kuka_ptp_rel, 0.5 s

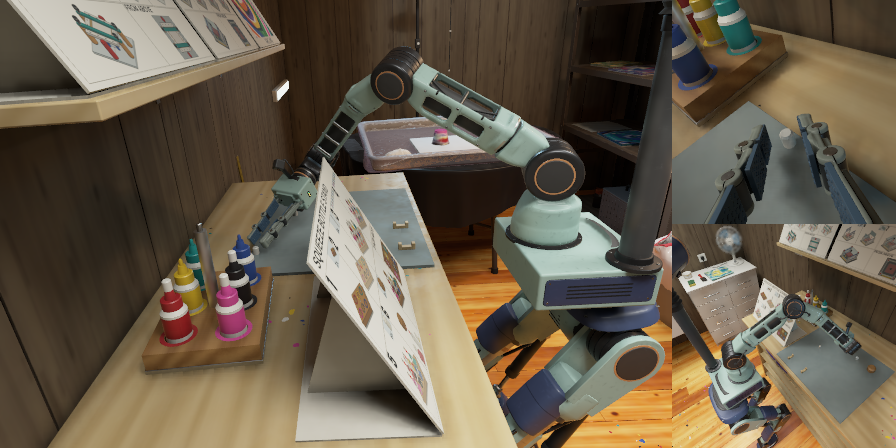R joints 15 53 -25 86 87 81 -134, 655 -96 894, 51 72 -47, 81 -58 -1, 30. Torso joints 276. Base. Camera 429 877 1342, 4 -92 -40, -100 -2 -7

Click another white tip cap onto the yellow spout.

PTP_REL {A1 -0.13, A2 1.12, A3 0.67, A4 -0.47, A5 0.56, A6 -0.81, A7 -0.47}
